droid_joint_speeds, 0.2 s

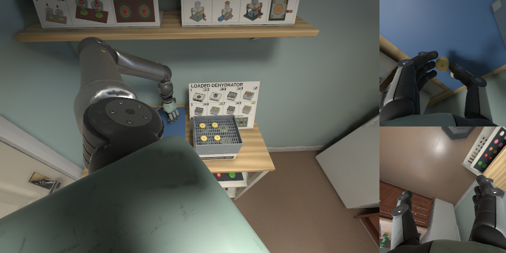R joints -36 139 49 109 -77 36 58, 489 -272 459, 0 0 -100, 0 100 0, 126, tips 0 -75 145, 23 74 147, 0 74 147, -23 74 147. L joints 62 91 -98 87 -53 2 10, 315 645 88, 0 1 -100, -24 97 0, 26, tips 0 22 145, 23 -18 146, 0 -22 147, -23 -19 146. Torso joints 924. Base. Head 58 52. Camera 94 65 783, 33 52 -79, 85 -53 0

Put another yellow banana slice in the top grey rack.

[0.00, 0.00, 0.00, 0.00, 0.00, 0.00, 0.00, 0.00, 0.000, 0.000, 0.000, 0.000, 0.000, 0.000, 0.000, 0.000, 0.000, 0.000, 0.000, 0.000, 0.03, 0.38, 0.18, 0.96, -0.23, -0.36, -0.08, 0.91, 0.000, 0.000, 0.000, 0.000, 0.000, 0.000, 0.000, 0.000, 0.000, 0.000, 0.000, 0.000, 0.000, 0.000, 0.000, 0.00, 0.00, 0.00]
